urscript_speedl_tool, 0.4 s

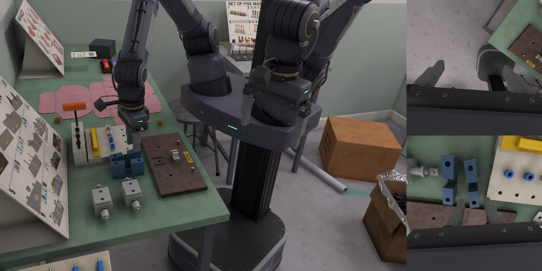R -167 560 841, 0 100 0, -53 0 85, 36. L 163 346 602, 0 100 0, -75 0 66, 110. Base. Camera 633, 4 52 85, 100 -7 0

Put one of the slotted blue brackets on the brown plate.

speedl(in_tool([0.000, -0.001, 0.043, 0.01, 0.01, -0.01]), a=5) # right
rq_move(173) # right
speedl(in_tool([0.000, 0.000, 0.000, 0.00, 0.00, 0.00]), a=5) # left
rq_move(0) # left
set_base([0.000, 0.000, 0.000])
